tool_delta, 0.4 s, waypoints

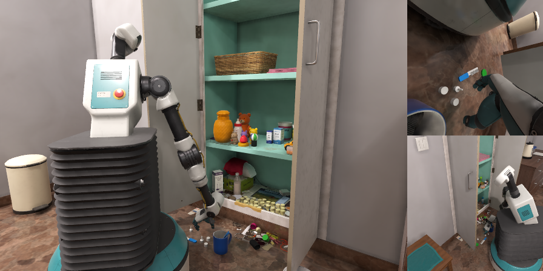R -4 776 1316, 23 89 38, -96 16 22, 70, tips 15 6 124, 24 91 126, 6 92 125, -10 40 66, -21 39 59. Camera 860, 0 19 98, 100 2 0

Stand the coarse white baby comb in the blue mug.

R479505499515497562471t500511500i500483500m500482500r500499499l500500500
